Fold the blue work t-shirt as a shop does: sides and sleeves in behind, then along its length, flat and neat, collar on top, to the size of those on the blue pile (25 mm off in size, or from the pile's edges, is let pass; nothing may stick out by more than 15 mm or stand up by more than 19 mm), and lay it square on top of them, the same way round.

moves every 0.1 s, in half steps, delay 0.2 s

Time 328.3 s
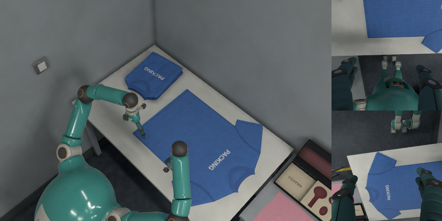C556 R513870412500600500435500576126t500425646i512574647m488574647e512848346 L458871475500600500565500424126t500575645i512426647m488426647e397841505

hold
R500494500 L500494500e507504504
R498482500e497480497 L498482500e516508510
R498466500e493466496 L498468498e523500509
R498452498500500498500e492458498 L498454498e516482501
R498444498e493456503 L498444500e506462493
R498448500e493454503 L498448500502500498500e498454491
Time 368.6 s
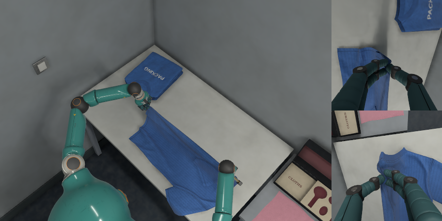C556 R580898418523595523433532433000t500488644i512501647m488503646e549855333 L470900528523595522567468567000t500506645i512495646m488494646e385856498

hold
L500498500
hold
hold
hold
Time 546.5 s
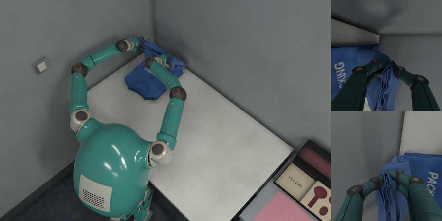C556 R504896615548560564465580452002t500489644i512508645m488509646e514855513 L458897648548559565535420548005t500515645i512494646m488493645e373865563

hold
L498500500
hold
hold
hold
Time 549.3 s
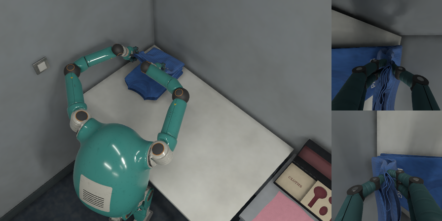C556 R492906599539576552454565439002t500489644i512508645m488509646e518856512 L447907633538577552545436562005t500515644i512494646m488492646e363863561

R490516488495500503500 L490516490495500503500
R492516490497500503500 L490516490495500503500
R494516490497500503500m500477488 L492516490495500503500
R493514492495500503500 L494514490
R495510493 L495510493498500502500
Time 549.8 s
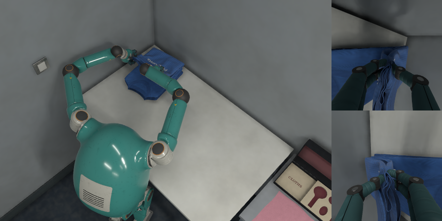C556 R489911596536579549453561436002t500489644i512508645m488509646e518858513 L444912630536580549547440564005t500515644i512494646m488492646e361864560

R497506495 L497506497
R498504498
hold
L500500500
hold
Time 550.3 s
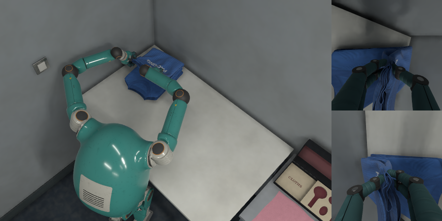C556 R488913594535581547452559435002t500489644i512508645m488509646e519859513 L443914628535581547548441565005t500514644i512494646m488492646e360864560

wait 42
R498502498 L498502498
L497504495
R497506495 L495506495
R495508493 L493508492
R494510490e500498500 L492510490
R492510490e500494498 L492510490
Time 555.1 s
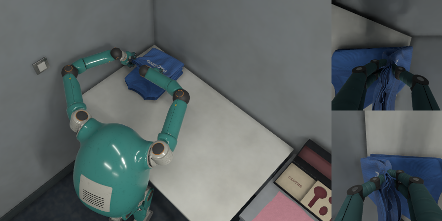C556 R488914594535581547452559435002t500489644i512508645m488509646e519859513 L443915627535581547548441565005t500514644i512494646m488492646e359865560

R492510490500500502500 L492512490
R492510490 L492512492
R492512490 L492512490
R492512490 L492512490e491494496
R494512489 L494512490
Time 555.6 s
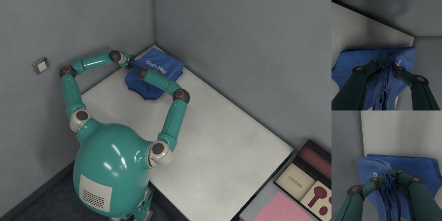C556 R486917591535581547451559435002t500489644i512508645m488509646e519859513 L440918625535581547548441565005t500514644i512494646m488492646e356865559

R494512489 L494512490
R494512490 L492512490
R492512490 L492512490
R492514490 L492514490
R494514490 L494514490
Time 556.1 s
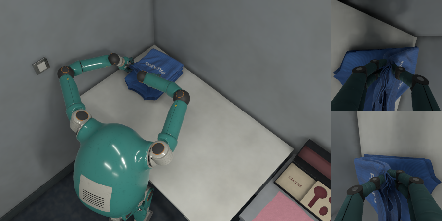C556 R484920589535581547451559435002t500489644i512508645m488509646e519860513 L438922622535581547548441565005t500514644i512494646m488492646e354865558

R494512490 L493512492
R494512490 L492512492500500500500
R492514490 L492514490
R492514490500500498500 L494514490502500498500
R494512490502500498500 L493514492
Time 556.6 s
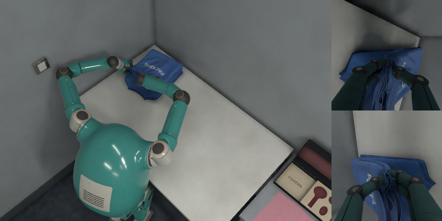C556 R482924586535581547451559435002t500489644i512508645m488509646e519862513 L437925619535581547548441565005t500514644i512494646m488492646e352866557

R493512492 L494514490
R495514493 L494514490500500498500
R494514490500500498500 L493512492
R494512490 L493512492
R495512493 L495512493502500500500
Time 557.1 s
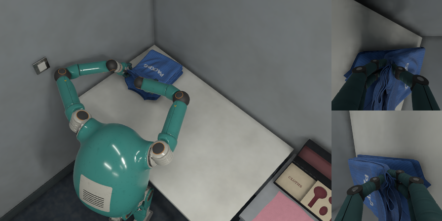C556 R480928584535580548452560436002t500489644i512508645m488509646e519864513 L435929617536580548547440564005t500514644i512494646m488492646e349867556

R497510495502500500500 L497510495
R497506495 L497506497
hold
hold
hold
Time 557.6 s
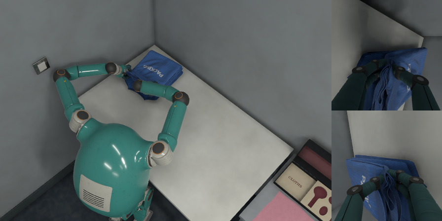C556 R479931582536579549452561437002t500489644i512508645m488509646e518865514 L434932615536579549548439563005t500514644i512494646m488492646e347868555

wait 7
Rt500524486i500482490m500480489 Lt500474486i500520489m500519490
Rt500509494i500496496m500494495 Lt500488494i500505495m500505496
Rt500489501i500513501m500512500 Lt500507500i500486500m500487500
Rt500481502i500520502m500519501 Lt500516501i500478500m500480500
Rt500479502i500520501m500520501 Lt500518502i500478501m500480501
Ri500512500m500512500 Li500486500
Rt500496500i500504500m500504500 Lt500504500i500495500m500495500
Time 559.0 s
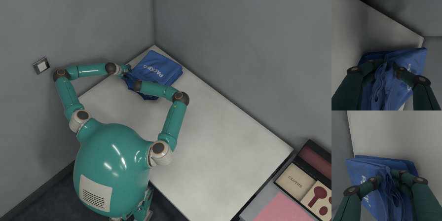C556 R479931582536579549452561437021t500481644i512519646m488519646e518865514 L434932615536579549548439563021t500520644i512483646m488482646e347868555

Li500500501m500499500
Rt500504500i500497500m500497500 Lt500497500i500502500m500503500
Rt500510498i500492499m500492499 Lt500492499i500506499m500506499
Rt500514496i500489497m500489497 Lt500487497i500510498m500510498
Rt500510497i500492498m500492498 Lt500490498
Rt500504500i500496500m500496500 Lt500496499i500505499
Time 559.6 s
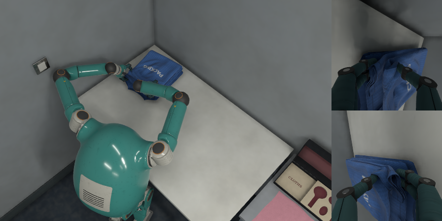C556 R479930582536579549452561437038t500472645i512527646m488527646e518865514 L434932615536579549547439563039t500528645i512472646m488472646e347868555

Rt500499502 Lt500500501m500502501
Ri500500501 Li500500501
Ri500499501
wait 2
Rt500499501m500500501 Lt500501501
hold
Ri500501500
hold
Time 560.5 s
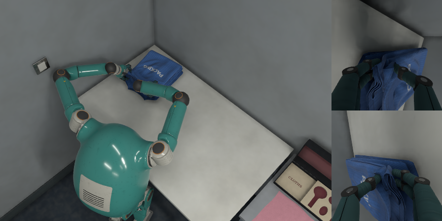C556 R479930582536579549452561437023t500479645i512519646m488520646e518865514 L434932615536579549547439563025t500521644i512479646m488479646e347868555

hold
R497500497498500502500 L497500495498500502500
R493498492495500503500 L494498490495500503500
R491496486491500504500 L490496488493500505500
R489494483488500508500 L489494485488500508500
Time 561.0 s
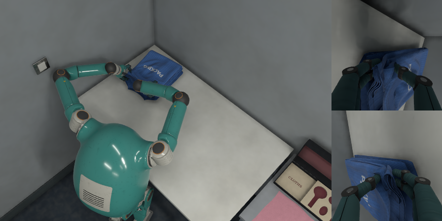C556 R479930581536580548452560436024t500479645i512520646m488520646e518865514 L433932615536580548548440564025t500522645i512479646m488479646e347868555

R489492483485500511500 L489492483486500509500
R491490486485500511500 L491488486485500511500
R493486492486500509500 L494484490485500511500
R497482497486500509500 L499480496486500509500
R500476500488500510500t500492500i500508500m500508500 L500474498488500510500
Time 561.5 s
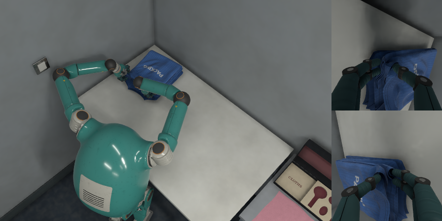C556 R476928577528588538448548429024t500479645i512520646m488520646e520864513 L430930611529588539552452570025t500522645i512479646m488480646e348866555

R500470500490500510500t500491500i500509500m500509500 L500470498488500510500t500509500i500492500m500491500
R500468500488500508500 L500468500488500508500
R502468500488500508500 L500468500488500508500t500507500
R500472502490500508500 L502470502490500508500e521484507
R502474502493500505500e498484498 L502474502492500507500e520482504
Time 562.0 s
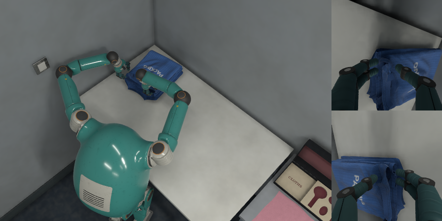C556 R475921577521594527444534424040t500470645i512528646m488528646e520862513 L430922610521594528556465575039t500529645i512473646m488473646e352862557

R503474505495500503500e496484499 L503476505495500505500
R505474507495500503500e496488499 L503476505495500505500
R507478508495500505500e496490501 L507476508495500505500
R508474510495500505500 L508474510495500503500
R510478512495500503500 L510478512495500503500
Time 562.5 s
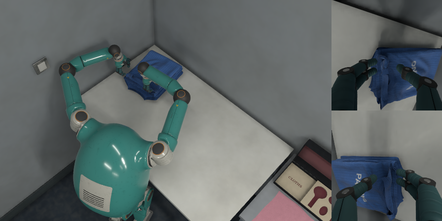C556 R476914578516596521443527422042t500470645i512529646m488529646e519859512 L430915611516596521557473578042t500530645i512471646m488471646e358859559

R509476514495500503500 L510476512495500503500
R511478515495500503500 L511478515495500505500
R513478517495500503500 L513476517495500505500
R515478518495500503500 L515478518495500503500
R514478519495500503500 L515478518495500503500
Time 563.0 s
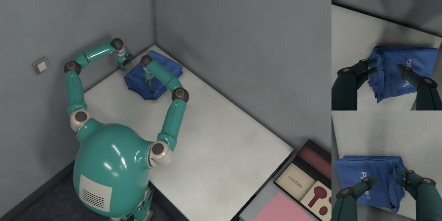C556 R479907581512598517442521421042t500470645i512529646m488529646e517856513 L433909615512598516558480579042t500530645i512471646m488471646e365857561

R512482519495500503500 L513482517495500503500
R511486517495500503500 L513486517497500503500
R510488512 L509490514497500503500
R508492510500500502500 L506492510
R503496505
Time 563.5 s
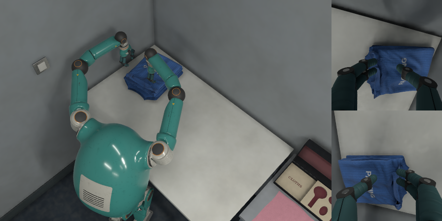C556 R482902586509599512442515420042t500470645i512529646m488529646e512855514 L437904619509599512559485579042t500530645i512471646m488471646e376855562

hold
hold
hold
R503504507 L505504503
R503510515502502500500 L511508506
